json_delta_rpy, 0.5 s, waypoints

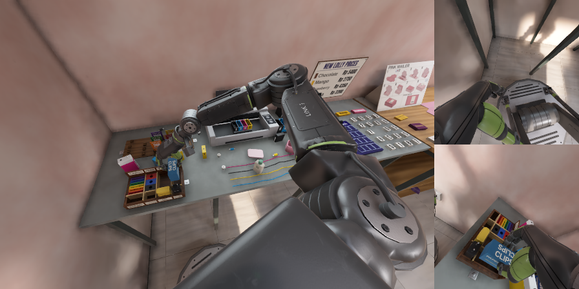R 464 -69 925, -1 0 -100, 36 93 0, 30, tips 15 24 124, 24 69 125, 6 69 125, -10 42 56, -22 42 51. L 110 187 631, -40 -54 -74, -85 -8 52, 96, tips 15 12 123, 21 -106 124, 4 -106 125, -13 -107 122, -28 -104 102. Base. Head -33 48. Camera 87 -43 1418, 56 -36 -74, -54 -84 0

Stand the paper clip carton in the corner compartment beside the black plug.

{"right": {"position": {"x": 0.2, "y": 0.7, "z": -16.9}, "rotation": {"roll": 0.1, "pitch": -0.5, "yaw": 1.1}, "grip": 0.16, "thumb": {"thumb_x": 1.9, "thumb_y": 18.1, "thumb_z": -5.0}, "index": {"index_x": -1.2, "index_y": -9.6, "index_z": -2.4}, "middle": {"middle_x": 0.3, "middle_y": -8.1, "middle_z": -2.3}, "ring": {"ring_x": -0.5, "ring_y": -0.5, "ring_z": 0.6}, "little": {"little_x": 0.5, "little_y": -0.4, "little_z": 0.2}}, "left": {"position": {"x": -0.2, "y": -0.1, "z": 0.2}}, "base": {"forward": 0.1, "left": 0.0, "turn_left": 0.0}}
